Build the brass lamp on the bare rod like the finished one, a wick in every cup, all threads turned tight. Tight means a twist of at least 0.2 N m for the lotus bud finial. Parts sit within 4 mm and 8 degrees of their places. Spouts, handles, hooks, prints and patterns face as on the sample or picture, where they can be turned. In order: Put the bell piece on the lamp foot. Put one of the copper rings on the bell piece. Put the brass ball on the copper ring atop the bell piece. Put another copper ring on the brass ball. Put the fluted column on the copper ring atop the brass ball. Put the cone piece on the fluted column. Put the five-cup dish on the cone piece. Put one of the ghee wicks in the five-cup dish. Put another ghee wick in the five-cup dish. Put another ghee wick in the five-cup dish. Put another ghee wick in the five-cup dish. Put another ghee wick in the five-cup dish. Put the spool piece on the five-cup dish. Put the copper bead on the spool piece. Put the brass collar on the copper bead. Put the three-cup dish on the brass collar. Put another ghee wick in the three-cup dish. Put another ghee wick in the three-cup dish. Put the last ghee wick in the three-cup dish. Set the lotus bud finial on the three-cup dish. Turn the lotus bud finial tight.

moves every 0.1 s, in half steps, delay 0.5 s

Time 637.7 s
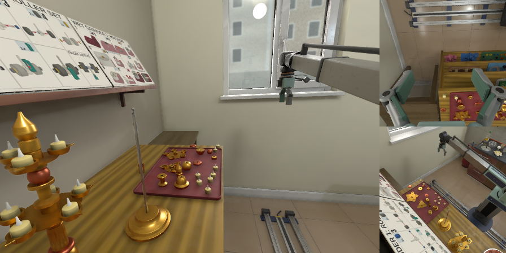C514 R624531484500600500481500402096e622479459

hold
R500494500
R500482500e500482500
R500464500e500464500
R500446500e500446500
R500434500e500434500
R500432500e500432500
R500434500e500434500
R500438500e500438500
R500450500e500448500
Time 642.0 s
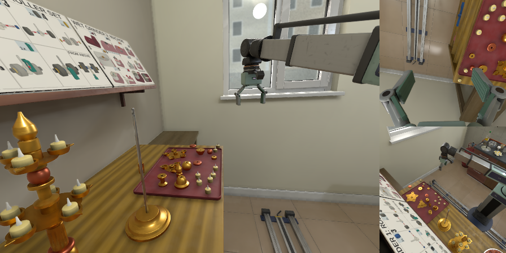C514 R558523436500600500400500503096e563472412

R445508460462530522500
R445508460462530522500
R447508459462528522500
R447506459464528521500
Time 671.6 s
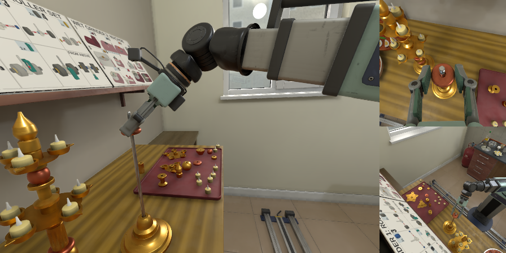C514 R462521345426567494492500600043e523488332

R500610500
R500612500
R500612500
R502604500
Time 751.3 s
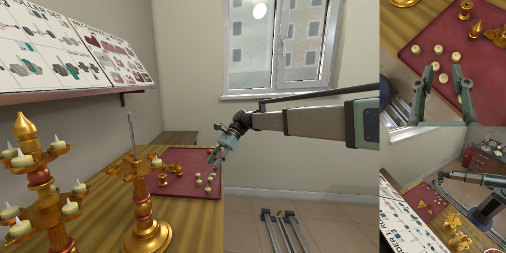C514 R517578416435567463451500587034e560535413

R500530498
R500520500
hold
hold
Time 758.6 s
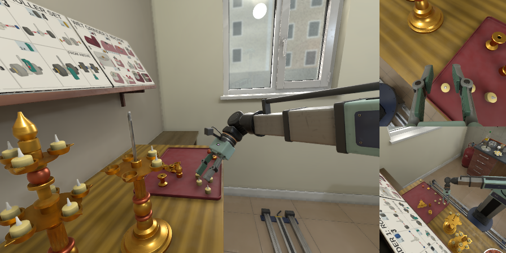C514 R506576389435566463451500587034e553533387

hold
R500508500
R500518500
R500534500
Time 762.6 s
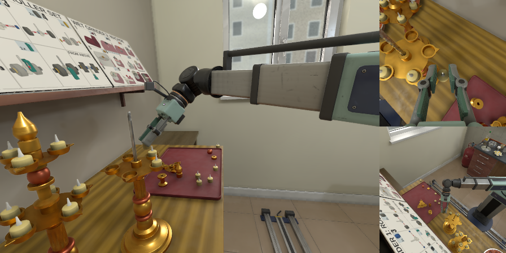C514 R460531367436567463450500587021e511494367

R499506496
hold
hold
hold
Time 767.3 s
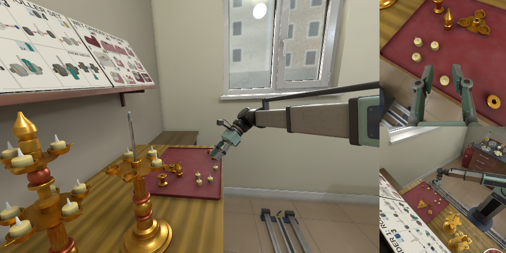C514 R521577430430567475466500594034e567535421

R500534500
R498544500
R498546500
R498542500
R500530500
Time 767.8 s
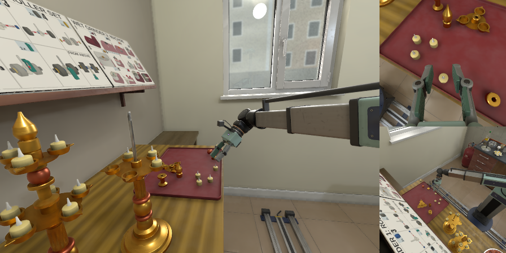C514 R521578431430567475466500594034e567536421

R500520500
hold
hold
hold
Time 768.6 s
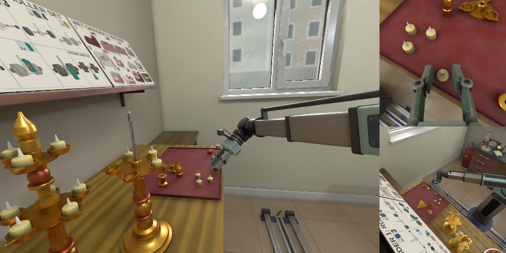C514 R521588431430567475466500594034e567544421

hold
hold
R500492500
R500480498
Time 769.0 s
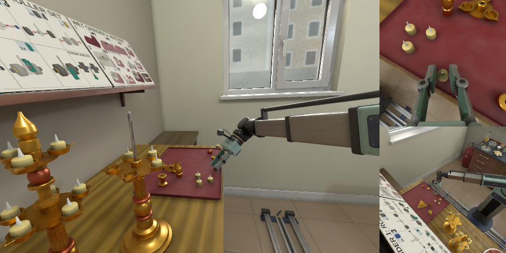C514 R521588431430567475466500594021e567545421

R499458496
R496438491
R483422473
R470414454
R456416428
R446418412
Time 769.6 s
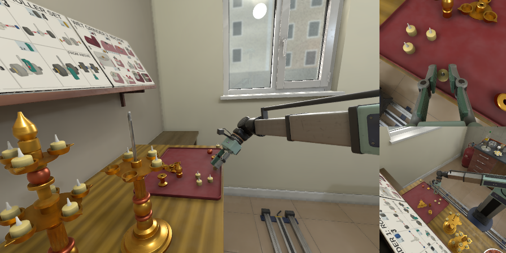C514 R521586431430567475466500594021e567542421

R441422401
R438424398
R438426398
R438424398
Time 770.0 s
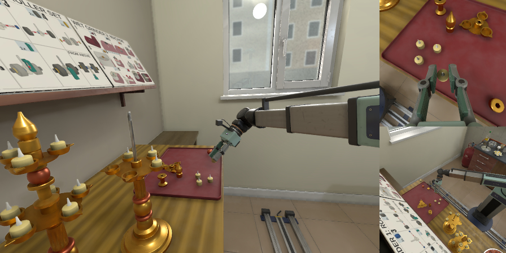C514 R517573425430567475466500594021e564531415

R438424396
R438424396
R438424396
R436424398
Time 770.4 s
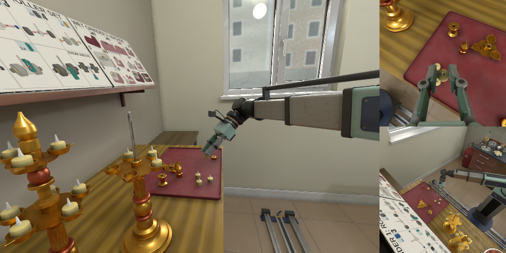C514 R508560408430567475466500594021e556520399

R438424398
R438424396
R438424396
R438424396
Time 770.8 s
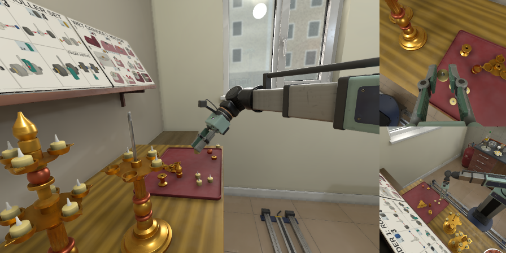C514 R498548392430567475466500594021e548509383

R440426395
R444430394
R459444389
R473458381
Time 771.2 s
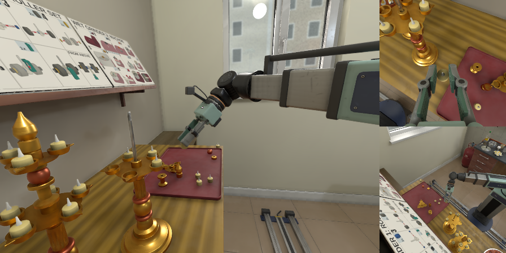C514 R487535375430567475466500594021e540499368

R482474375
R480488375
R461496392
R440502416
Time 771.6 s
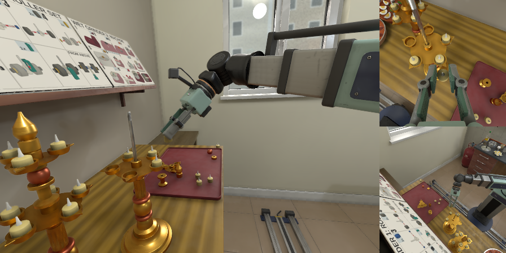C514 R478524358430567475466500594021e533489352

R432514451
R435528479
R456544496
R476552502
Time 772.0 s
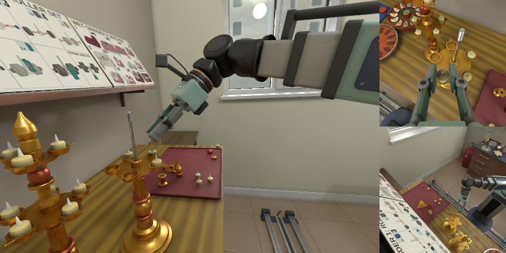C514 R474521338430567475467500594021e532487335

R490546500
R498534500
hold
hold
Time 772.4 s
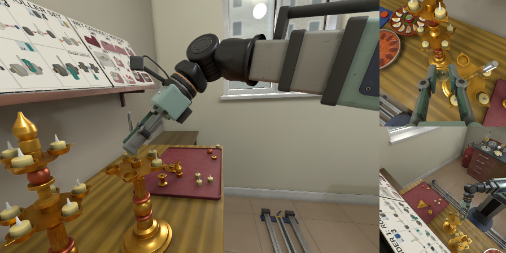C514 R464524332430567475466500594021e523490330

hold
hold
R500504500
R500510500
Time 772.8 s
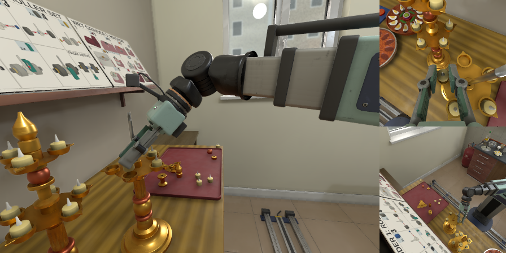C514 R463531332430567475466500594021e522495330

R500516500
R500520500
R500518500
R500512500500500500510
hold
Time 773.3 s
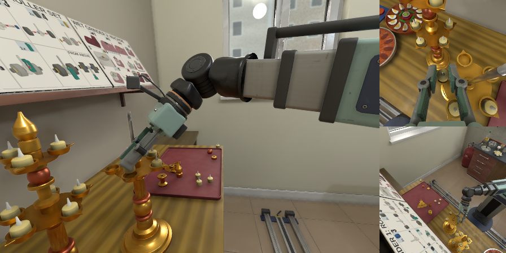C514 R463531332430567475466500594021e522496330

hold
R500502500
hold
hold
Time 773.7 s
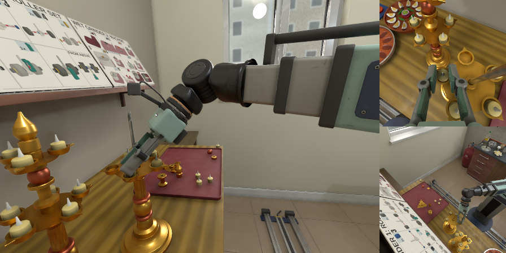C514 R463534332430567475466500594021e522498330

hold
R504492501
R511482503
R525464508
R536452512500498498503
R550448521501494496500
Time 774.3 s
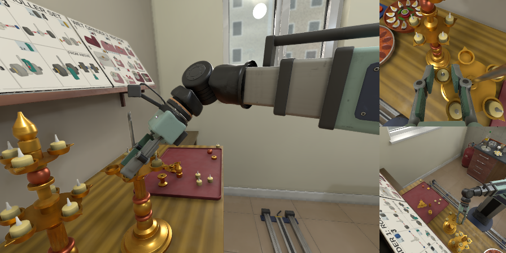C514 R463535332430567475466500594031e522499330

R561456532504488491500
R563472557505482488500
R558490585507478486500
R549508609506474484500
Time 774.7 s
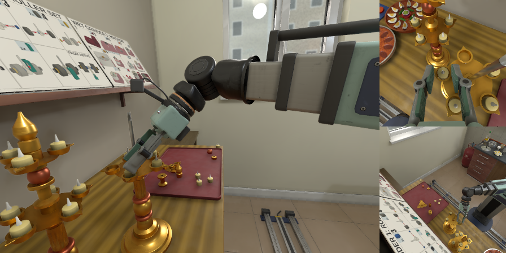C514 R466530333430567475466500594031e525495331

R547520626508472484500
R547530633510470483500
R549536634510470483500
R550538632510472483500
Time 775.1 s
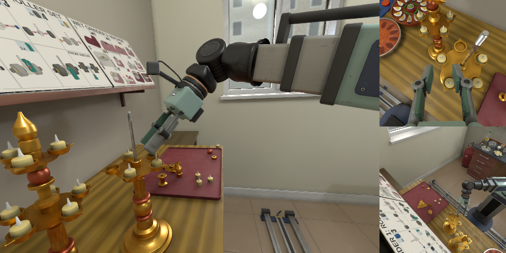C514 R476525341436571471459499591034e530488340

R550538632512472483500
R551540634513472485500
R551542636515472484500
R551542636515472486500
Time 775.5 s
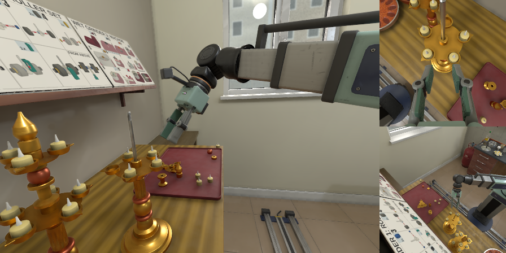C514 R483529362448578466444499583034e528488361

R551540634515472486500
R551540634515472486500
R551540636515472486500
R552542638515472486500
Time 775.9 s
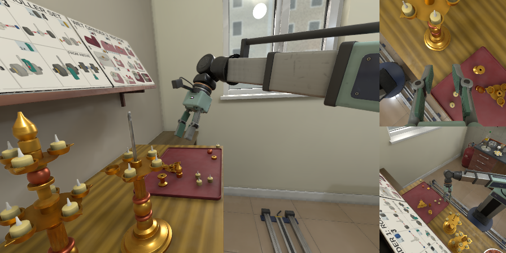C514 R492535383460584464432499573034e528490383

R552540638518470488500
R551540636518470489500
R551540634518472489500
R551540634518472489500
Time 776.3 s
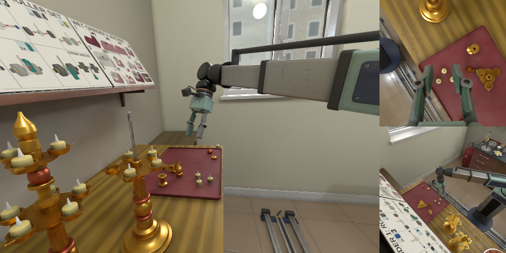C514 R500542405473590466421499562034e528493403

R551540636518472491500
R551540636518472491500
R551540634519472493500
R549540636519472493500
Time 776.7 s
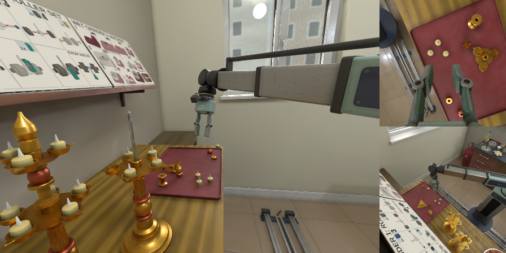C514 R508548427483594471412499548034e528496421

R549542636519472495500
R552542638519472495500
R550540638521470495500
R549540636521470495500
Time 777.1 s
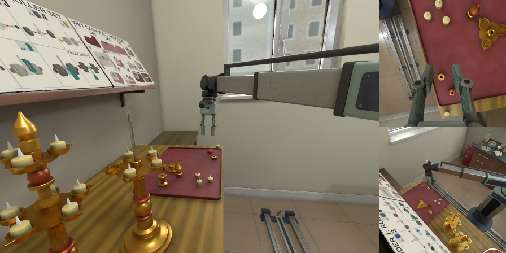C514 R516555449492597479406499533034e531500438

R549542632520472497500
R546550623516476498500
R541556609514482499500
R534564589
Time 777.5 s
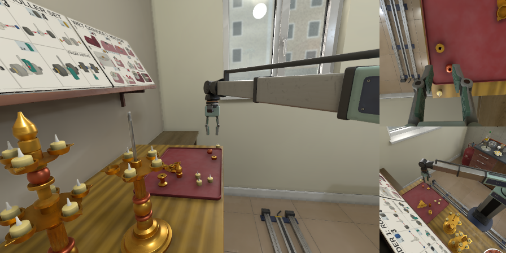C514 R524562471497599488402499518034e535505455

R524566566506494499500
R517558543
R510540526
R505522511
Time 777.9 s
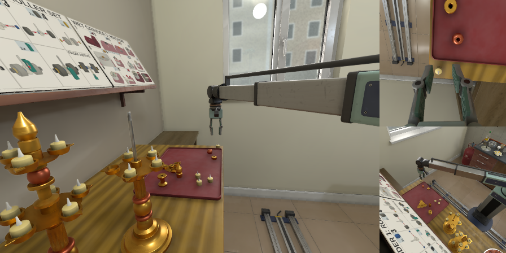C514 R532569492499600497400499503034e540512470

hold
R500504500
hold
hold
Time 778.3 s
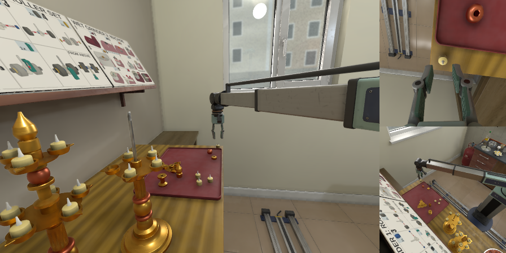C514 R535579501500600500400500501034e542520477

R498508500
R498518500
R498534500
R496544501
R498546499
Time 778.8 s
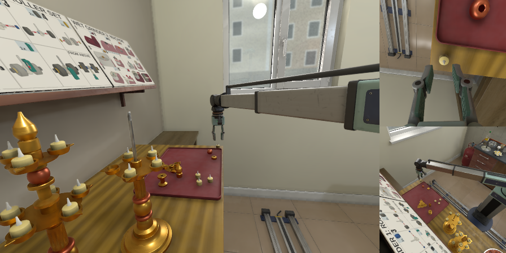C514 R535580501500600500400500501034e542521477

R498542499
R500532498
R500520500
hold
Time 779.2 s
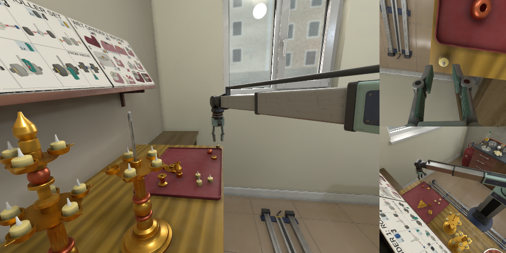C514 R535583501500600500400500501034e542525478

hold
R500500500500500500485
hold
hold
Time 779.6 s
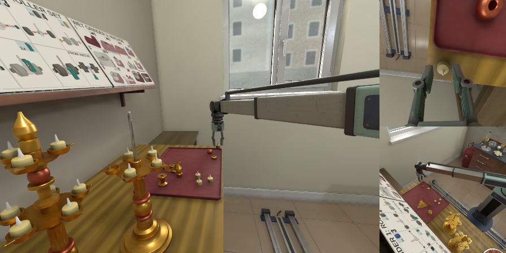C514 R535590501500600500400500501034e542531477

hold
hold
hold
hold
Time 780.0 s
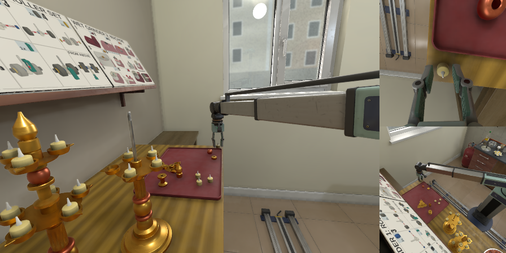C514 R535590501500600500400500501033e542531477

hold
R500492500
R500480500
R497456495
R492434485
R478424462
R466426436
R451432409
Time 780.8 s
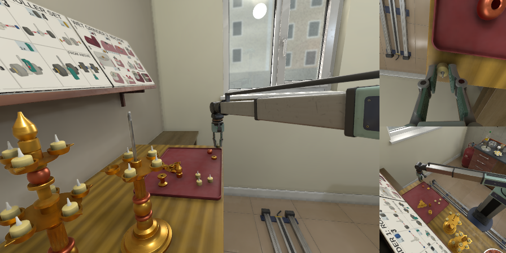C514 R535590501500600500400500501021e542530477

R443440390
R436446380
R432448374
R432448374
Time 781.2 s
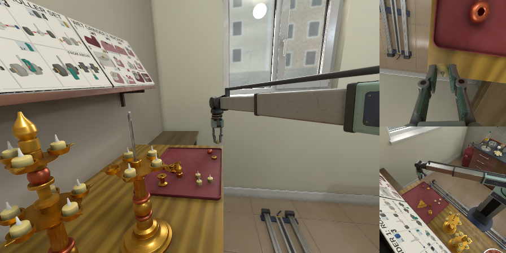C514 R533580498500600500400500501021e539520473

R432448374
R432448374
R432448374
R432450374
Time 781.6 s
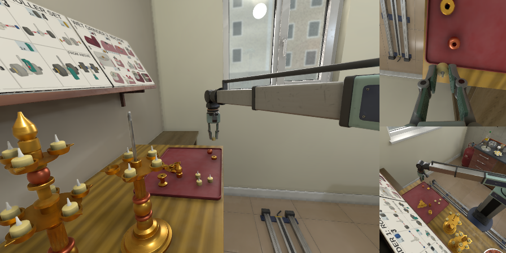C514 R524570481500600500400500501021e531511455

R432448374
R432448374
R434448374
R432448374
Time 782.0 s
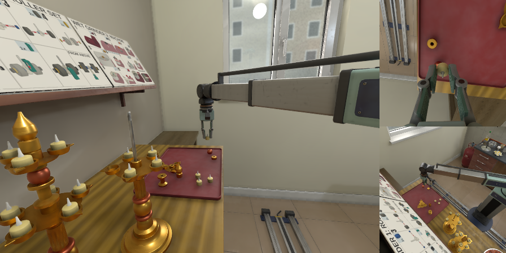C514 R513562460500600500400500501021e522504435

R432448372
R432448372
R432450374
R434448374
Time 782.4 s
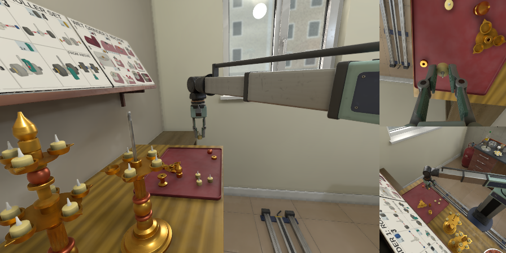C514 R502553440500600500400500501021e513497416

R432450374
R432448374
R432448374
R432448374
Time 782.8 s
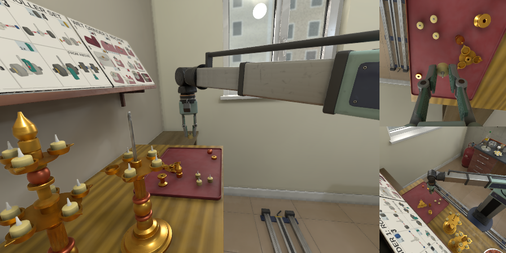C514 R491545419500600500400500501021e504489397

R432448374
R432450374
R431450377
R425456385
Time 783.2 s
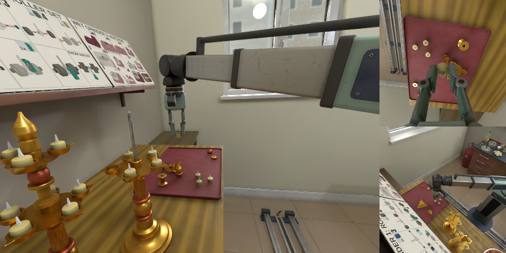C514 R480536399500600500400500501021e496482378

R414464393
R405476404
R402488409
R417496403500500500500
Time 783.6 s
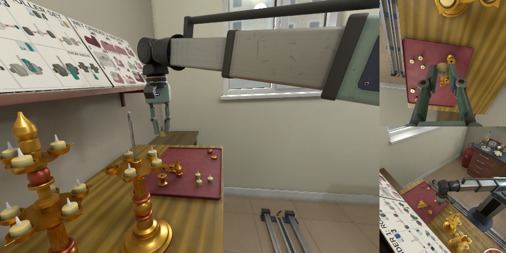C514 R469528378500600500400500501021e487475360

R444502396
R481512404
R510524421
R519542450
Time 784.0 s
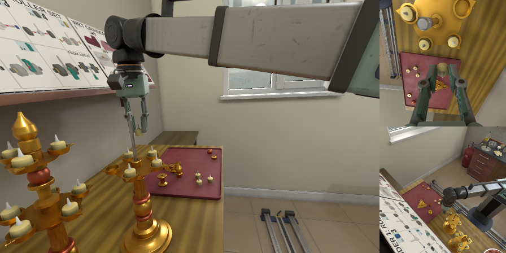C514 R455522361500600500400500501021e474471346

R516552473
R507548488
R503536497
R502520500
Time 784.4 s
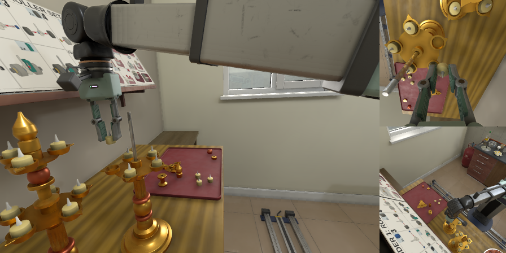C514 R447523345500600500400500501021e469472332

hold
hold
hold
R500504498
